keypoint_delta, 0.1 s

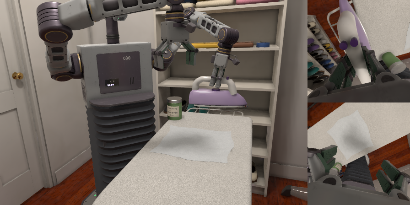R 70 112 822, 0 100 0, -92 0 -39, 112. L 302 251 1171, -21 98 7, -40 -1 -92, 28. Camera 1283, -1 28 96, 100 4 0

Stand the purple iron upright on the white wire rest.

R498500500501499500501500501 L495508536513501525490500475
